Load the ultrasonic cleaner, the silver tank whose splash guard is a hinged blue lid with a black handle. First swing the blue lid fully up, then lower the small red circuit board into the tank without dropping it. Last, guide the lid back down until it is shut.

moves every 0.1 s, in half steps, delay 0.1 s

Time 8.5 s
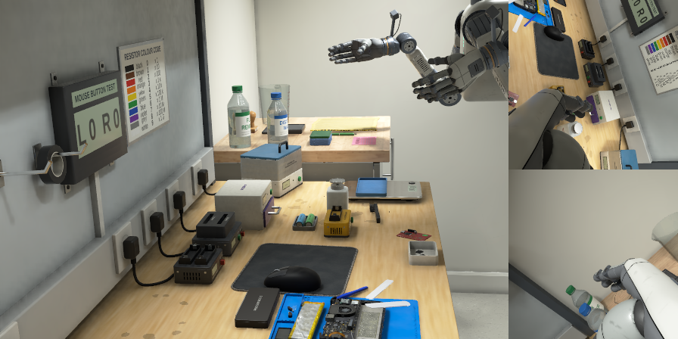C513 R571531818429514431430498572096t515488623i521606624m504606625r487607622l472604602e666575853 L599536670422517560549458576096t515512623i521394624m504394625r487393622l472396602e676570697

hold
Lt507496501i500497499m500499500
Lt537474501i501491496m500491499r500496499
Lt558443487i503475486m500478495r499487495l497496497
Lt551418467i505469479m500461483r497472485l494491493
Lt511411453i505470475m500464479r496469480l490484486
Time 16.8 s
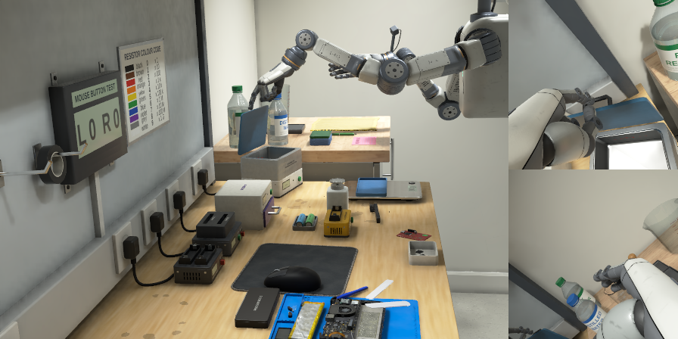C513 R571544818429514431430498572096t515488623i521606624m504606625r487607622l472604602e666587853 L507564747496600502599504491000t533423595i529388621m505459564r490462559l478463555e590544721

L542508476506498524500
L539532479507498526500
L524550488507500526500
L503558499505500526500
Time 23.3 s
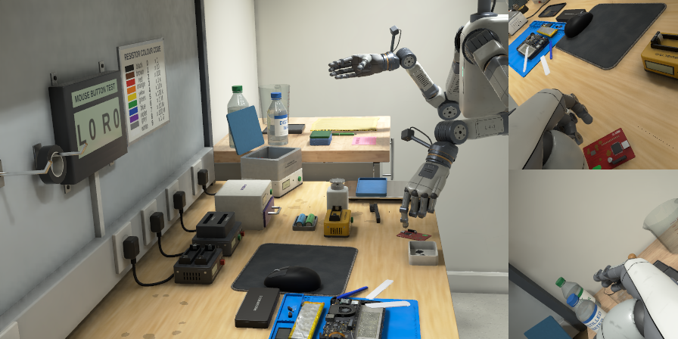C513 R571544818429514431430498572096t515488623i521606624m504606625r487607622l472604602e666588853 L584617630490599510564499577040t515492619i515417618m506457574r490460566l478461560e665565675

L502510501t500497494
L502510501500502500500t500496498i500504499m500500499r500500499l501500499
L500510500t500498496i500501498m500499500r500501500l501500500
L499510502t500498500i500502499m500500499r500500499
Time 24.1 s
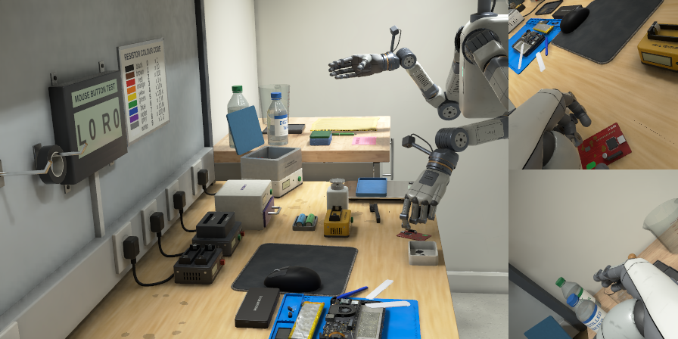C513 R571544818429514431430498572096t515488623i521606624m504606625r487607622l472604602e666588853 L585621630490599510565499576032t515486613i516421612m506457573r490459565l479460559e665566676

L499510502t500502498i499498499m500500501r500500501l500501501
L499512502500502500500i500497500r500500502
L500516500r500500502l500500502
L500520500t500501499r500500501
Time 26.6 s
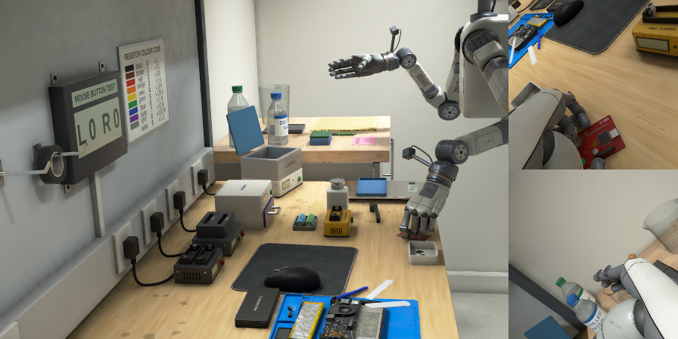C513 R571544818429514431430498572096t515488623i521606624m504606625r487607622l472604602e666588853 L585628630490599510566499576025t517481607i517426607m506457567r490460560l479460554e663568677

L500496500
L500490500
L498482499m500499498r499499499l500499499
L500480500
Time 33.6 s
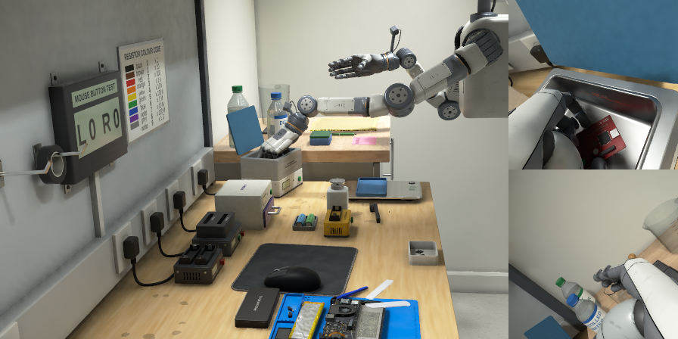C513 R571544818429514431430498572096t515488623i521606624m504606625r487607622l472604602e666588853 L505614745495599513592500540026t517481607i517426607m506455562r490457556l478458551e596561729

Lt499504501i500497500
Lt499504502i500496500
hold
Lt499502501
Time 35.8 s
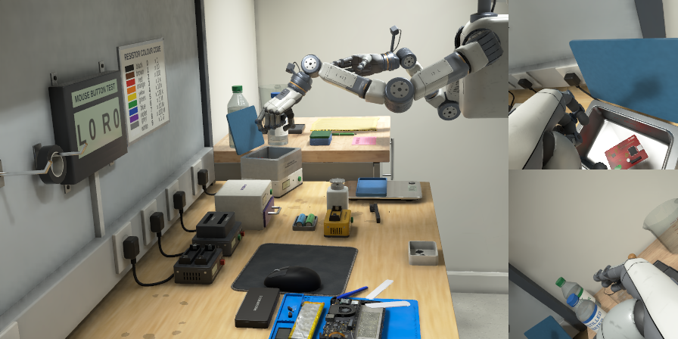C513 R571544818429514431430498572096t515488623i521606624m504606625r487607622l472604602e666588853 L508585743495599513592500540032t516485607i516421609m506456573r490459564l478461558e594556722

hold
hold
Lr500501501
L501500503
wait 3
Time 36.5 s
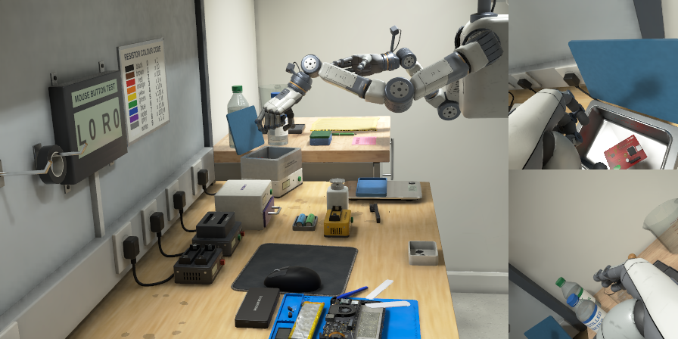C513 R571544818429514431430498572096t515488623i521606624m504606625r487607622l472604602e666588853 L508585744495599513592500539032t516485607i516421609m506456574r490460566l479461559e594556723

Lt504498502i500497501m500501501
Lt527484504i500482506m499499516r500500505l500500502
Lt547464497i503460504m498474544r498491535l500501513
Lt549444482i506446491m497421545r494448554l492479540
Lt526435468i509459486m499400516r492404531l482436537
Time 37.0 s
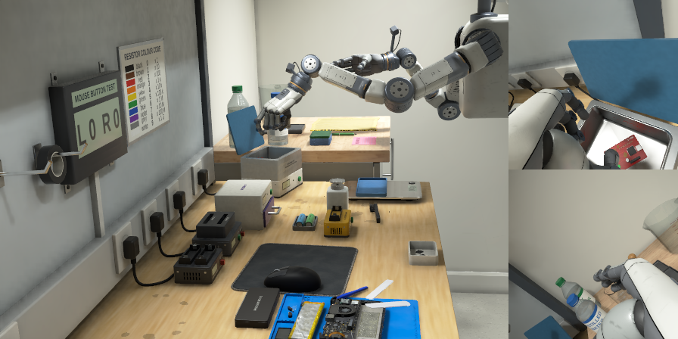C513 R571544818429514431430498572096t515488623i521606624m504606625r487607622l472604602e666588853 L508585744495599513592500539029t542472612i515402615m505455594r490461576l479462563e594556723

Lt494442467i508480489m500416483r493405497l478419511
Lt485465478i506492493r498442477l485439489
Lt488486492i503498498m501489490l496476487
Lt497503506i502506505m500522515r501506504
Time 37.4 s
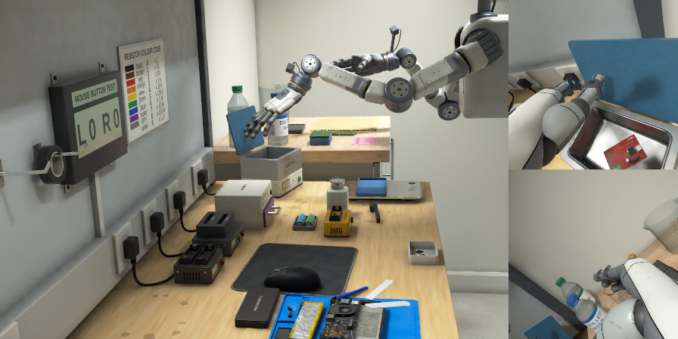C513 R571544818429514431430498572096t515488623i521606624m504606625r487607622l472604602e666588853 L508585744495599513592500539030t563401576i525361601m504350606r482360603l458386593e594556723

Lt492511514i502518515m500580518r504555522l504523513
Lt483518517i502523517m501607479r507598498l513565507
Lt477518513i502518512m501582443r507592456l519578474
Lt481513506r505552441l514556455
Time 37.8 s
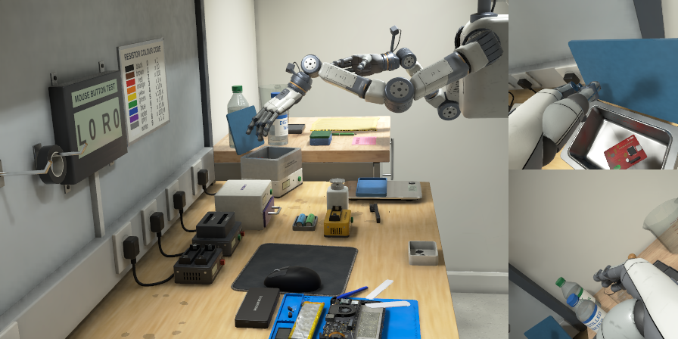C513 R571544818429514431430498572096t515488623i521606624m504606625r487607622l472604602e666588853 L508585744495599513592500539000t552408588i528375613m504426621r485412621l463408603e594556723

Lt489506503i500508504l508517460
Lt496503501i500506503m500499493l503501484
Lt500502501m500500497r500499494l501499495
L502490501497504501500t500502500i500502501l500500496
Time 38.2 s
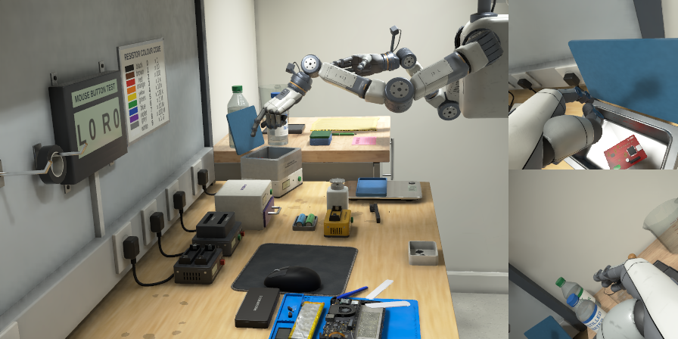C513 R571544818429514431430498572096t515488623i521606624m504606625r487607622l472604602e666588853 L508585744495599513592500540000t533420595i529388620m505460566r490464562l478463558e594556723

L504474501496514505500
L507454503494524510500t500501500
L514434503490536513500
L510426506487542516500
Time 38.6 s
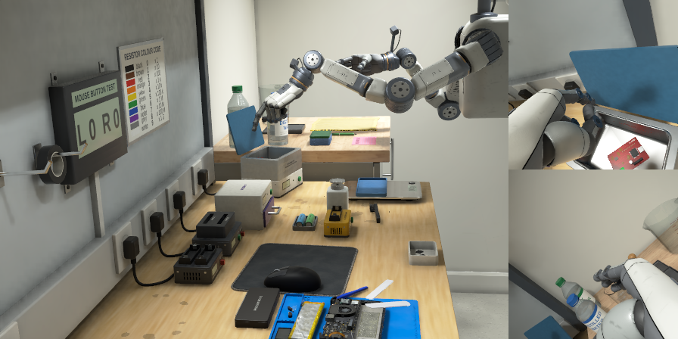C513 R571544818429514431430498572096t515488623i521606624m504606625r487607622l472604602e666588853 L509579744492599511595504530000t533422595i529390621m505460564r490463559l478463554e594556720

L500434511487542516500t499500500
L484452518490534513500
L464470525494522509500
L453488531496514505500
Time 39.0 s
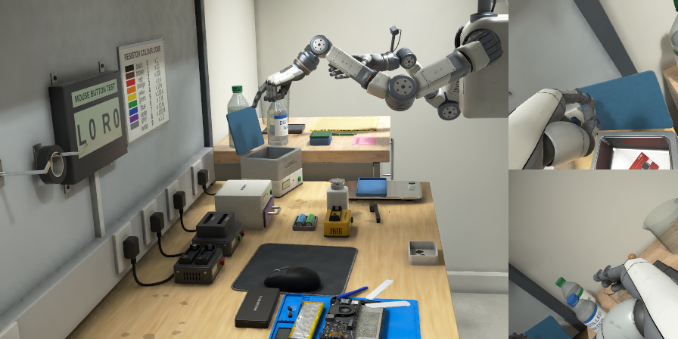C513 R571544818429514431430498572096t515488623i521606624m504606625r487607622l472604602e666588853 L507565747482598506598518499000t533422595i529390621m505460564r490463559l478463554e593551718

L449498531497510503500
L453508527499508504500
L461516521499506504500
L475518514
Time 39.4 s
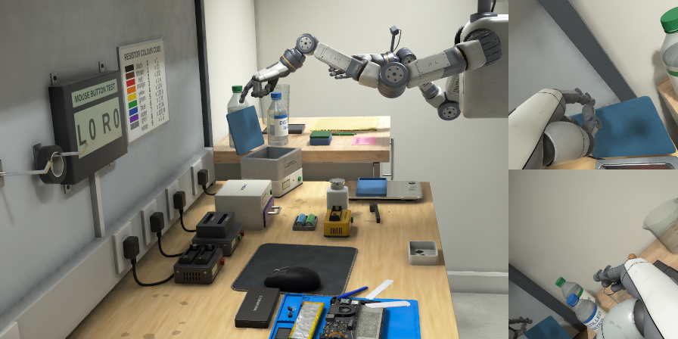C513 R571544818429514431430498572096t515488623i521606624m504606625r487607622l472604602e666588853 L498564752481598505598519492000t532422595i529390621m505460564r490463559l478463554e590545725

hold
hold
hold
hold
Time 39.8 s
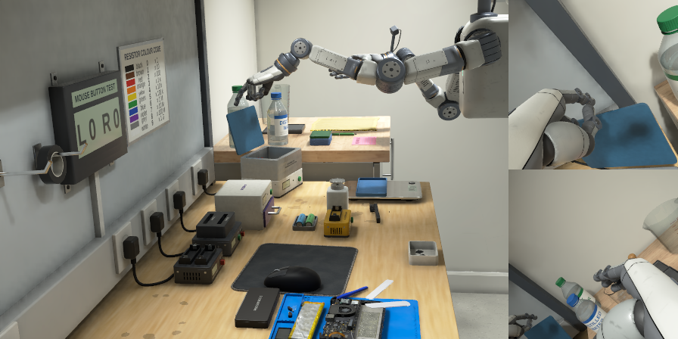C513 R571544818429514431430498572096t515488623i521606624m504606625r487607622l472604602e666588853 L495567754480598505597520491000t532422595i529390621m505460564r490463559l478463554e589543728

L501518496
L506534491
L514528486500502494500
L524508484499502487500
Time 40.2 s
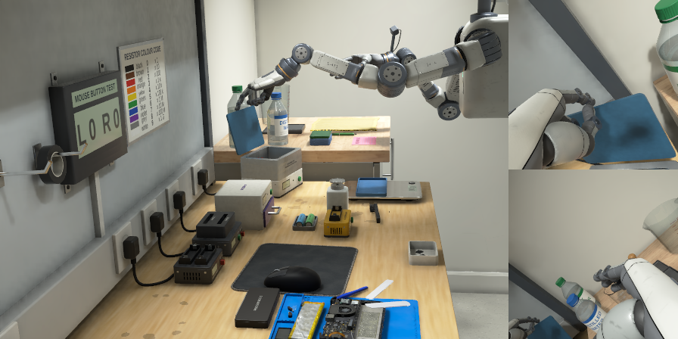C513 R571544818429514431430498572096t515488623i521606624m504606625r487607622l472604602e666588853 L496571753481598505598520491000t532422595i529390621m505460564r490463559l478463554e590546727

L532494480497500481500
L533488481495500481500
L533490481495500479500
L533498481495500479500
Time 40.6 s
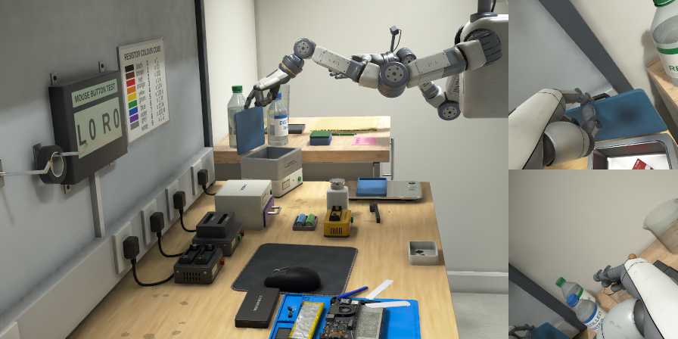C513 R571544818429514431430498572096t515488623i521606624m504606625r487607622l472604602e666588853 L503570749493600502599507490000t532422595i529390621m505460564r490463559l478463554e590546724

L528512483497500490500
L523524485500502504500
L528528483504502512500
L534524479504502517500
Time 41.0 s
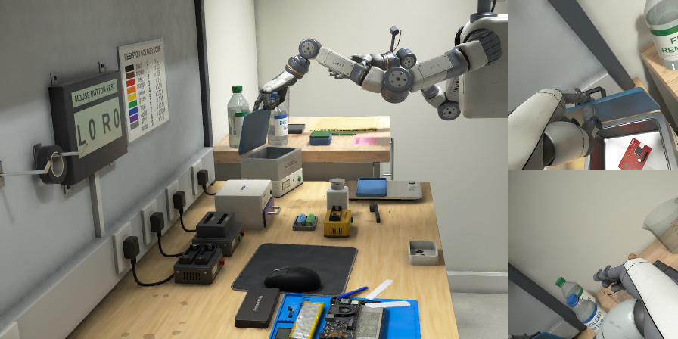C513 R571544818429514431430498572096t515488623i521606624m504606625r487607622l472604602e666588853 L509573745497600502599503489000t532422595i529390621m505460564r490463559l478463554e592549720

L539522479502502518500
L538524481502504518500e546548443
L539530479503504519500
L539538477505504519500
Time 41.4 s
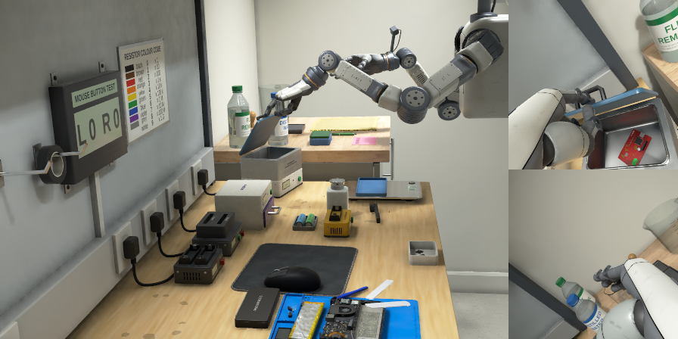C513 R571544818429514431430498572096t515488623i521606624m504606625r487607622l472604602e666588853 L516578741483598504598517487000t532422595i529390621m505460564r490463559l478463554e601562708

L539550477504502523500
L537556478503502525500
L532562478503504525500
L526560482504504523500
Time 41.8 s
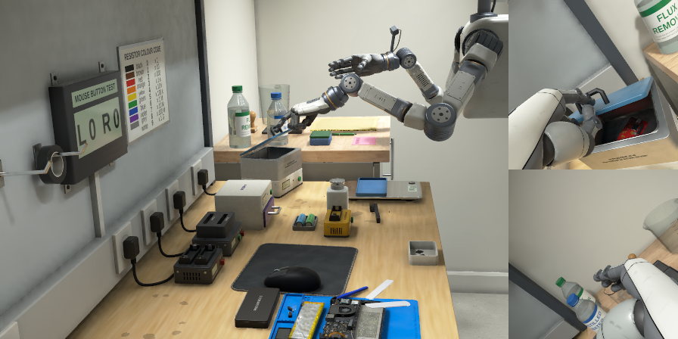C513 R571544818429514431430498572096t515488623i521606624m504606625r487607622l472604602e666588853 L524588736466594507593535486000t532422595i529390621m505460564r490463559l478463554e616572697

L518550488502502518500
L509536493502502512500
L506528496501502509500
L503526497501500509500
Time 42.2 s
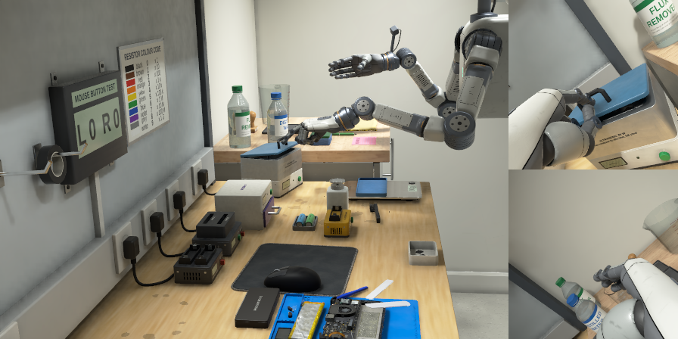C513 R571544818429514431430498572096t515488623i521606624m504606625r487607622l472604602e666588853 L527599733454588509587547484000t532422595i529390622m505460564r490463559l478463554e629578693

L503526497501500509500
L503526497502500507500
L501516498500500504500
hold
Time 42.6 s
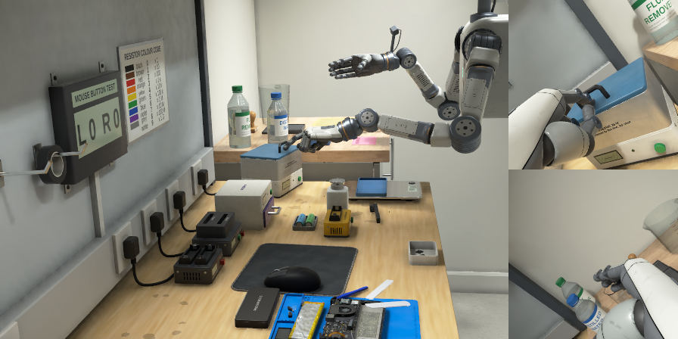C513 R571544818429514431430498572096t515488623i521606624m504606625r487607622l472604602e666588853 L528603733450586510585551484000t532422595i529390621m505460564r490463559l478463554e632581695

L500500500
hold
L503498499
L512486498
L524470494
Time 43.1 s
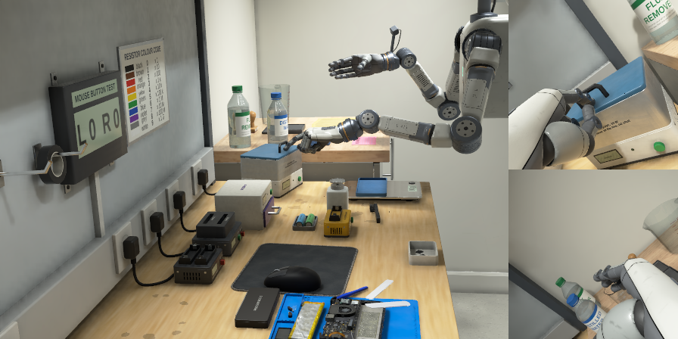C513 R571544818429514431430498572096t515488623i521606624m504606625r487607622l472604602e666588853 L528603733450586510584551484000t532422595i529390621m505460564r490463559l478463554e633581695

L532460495
L535456494498500499500
L540444497495498496500
L546434499493498491500
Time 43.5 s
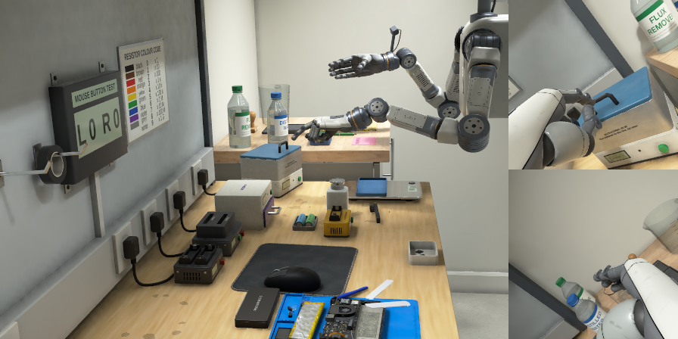C513 R571544818429514431430498572096t515488623i521606624m504606625r487607622l472604602e666588853 L535594732450586509585551484000t532422595i529390621m505460564r490463559l478463554e636579690

L549426500492498488500
L548424499491496490500
L540438501493496491500
L528456500496498494500
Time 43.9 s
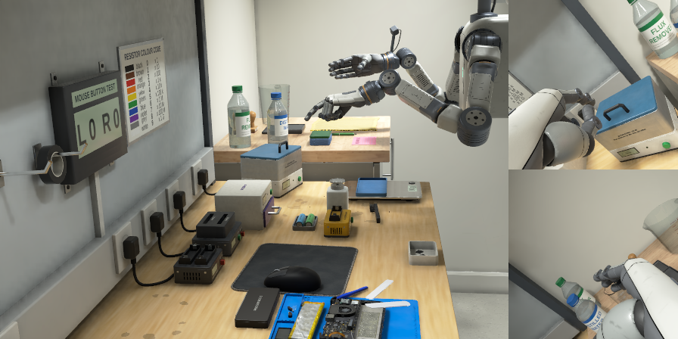C513 R571544818429514431430498572096t515488623i521606624m504606625r487607622l472604602e666588853 L545578732456590502588544484000t532422595i529390621m505460564r490463559l478463554e635574685

L513478499497500497500
L504492500
Le498492495
hold
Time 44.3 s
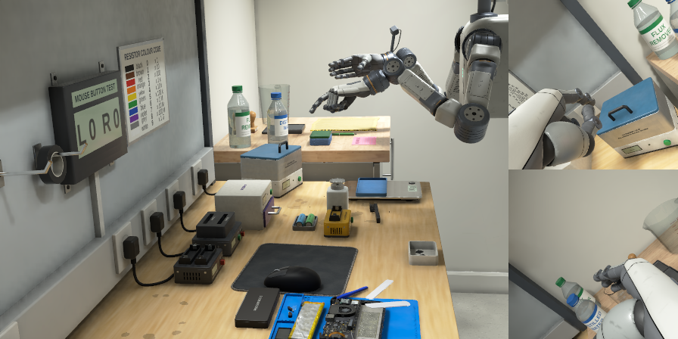C513 R571544818429514431430498572096t515488623i521606624m504606625r487607622l472604602e666588853 L548574732458591501589542483000t532422595i529390621m505460564r490463559l478463554e633571683

hold
hold
hold
hold
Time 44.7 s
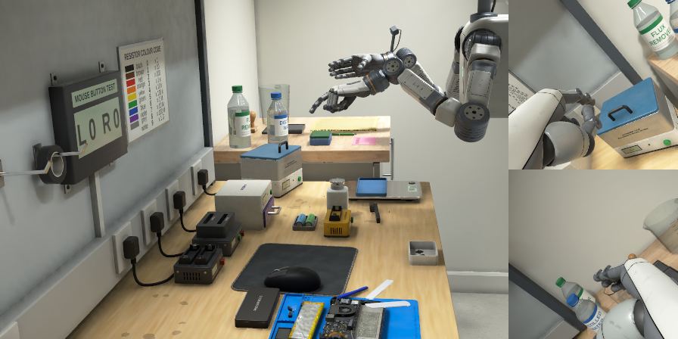C513 R571544818429514431430498572096t515488623i521606624m504606625r487607622l472604602e666588853 L548574732458591501589542483000t532422595i529390621m505460564r490463559l478463554e633570683

hold
hold
hold
hold
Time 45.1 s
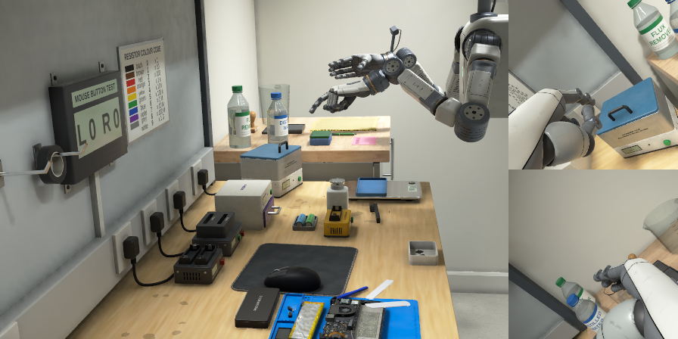C513 R571544818429514431430498572096t515488623i521606624m504606625r487607622l472604602e666588853 L548574732458591501589542483000t532422595i529390621m505460564r490463559l478463554e633570683

done
